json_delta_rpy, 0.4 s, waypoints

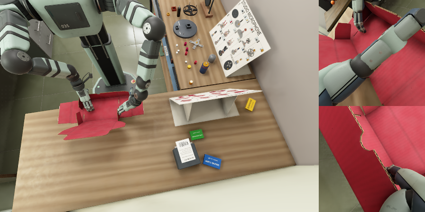R 349 -68 806, -9 -2 -100, 98 18 -9, 81, tips 13 -31 89, 18 110 89, 3 110 91, -11 111 88. L 475 192 863, 1 13 -99, -5 99 13, 81, tips 103 -2 28, 17 -110 90, 3 -110 91, -11 -111 88. Base. Camera 830 279 1754, -36 8 -93, 19 98 2

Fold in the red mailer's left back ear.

{"right": {"position": {"x": -0.9, "y": -0.8, "z": -6.5}, "rotation": {"roll": -0.4, "pitch": 2.6, "yaw": 0.0}, "thumb": {"thumb_x": -0.8, "thumb_y": 0.9, "thumb_z": 0.1}, "index": {"index_x": -0.1, "index_y": 0.0, "index_z": -0.1}, "middle": {"middle_x": 0.8, "middle_y": -0.1, "middle_z": 2.1}, "ring": {"ring_x": 0.4, "ring_y": 0.3, "ring_z": -0.3}}, "left": {"position": {"x": -3.2, "y": -36.0, "z": 6.2}, "rotation": {"roll": 8.9, "pitch": 0.6, "yaw": -1.6}, "thumb": {"thumb_x": -0.9, "thumb_y": 1.4, "thumb_z": -0.7}, "index": {"index_x": 0.2, "index_y": -0.2, "index_z": -0.2}, "middle": {"middle_x": 0.5, "middle_y": -0.6, "middle_z": -0.4}, "ring": {"ring_x": 0.1, "ring_y": 0.0, "ring_z": -0.1}}, "base": {"forward": 0.1, "left": 0.0, "turn_left": 0.0}}
